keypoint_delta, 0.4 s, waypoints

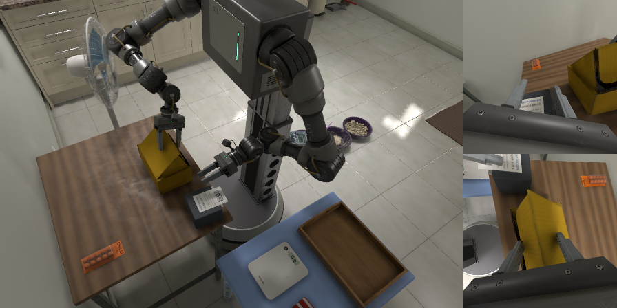R -215 891 776, -4 86 -51, -81 -33 -49, 66. L -71 890 625, -84 26 -47, -32 47 83, 50. Base. Camera 1827, 3 77 64, 100 -4 0

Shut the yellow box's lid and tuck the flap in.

R522529513470496483484480491 L499486474526543493485501518 B500500500
